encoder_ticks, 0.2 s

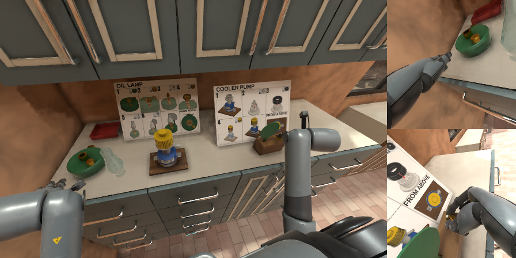R joints -4 13 35 127 8 -83 83, 439 -559 88, 73 17 -67, -1 -97 -25, 0, tips 16 35 123, 24 58 124, 6 44 66, -13 41 58. L joints -11 8 -8 144 -23 -103 37, 396 323 64, 3 4 -100, -76 -64 -5, 29, tips 58 -103 74, 34 -145 95, 6 -153 101, -22 -144 97. Torso joints 647. Base. Head -17 41. Camera 130 -25 529, 72 -22 -66, -30 -96 0
1997,2194,2450,3489,2137,1101,2997,0,16,35,123,24,58,124,6,44,66,-13,41,58,1925,2143,1953,3683,1789,871,2471,29,58,-103,74,34,-145,95,6,-153,101,-22,-144,97,647,0,0,2048,1852,2519

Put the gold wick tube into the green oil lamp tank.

2001,2198,2452,3492,2139,1093,2997,0,18,44,120,23,48,121,6,44,65,-13,41,57,1925,2143,1953,3683,1788,871,2471,29,58,-104,74,33,-144,95,6,-153,101,-22,-145,97,647,0,0,2048,1852,2519
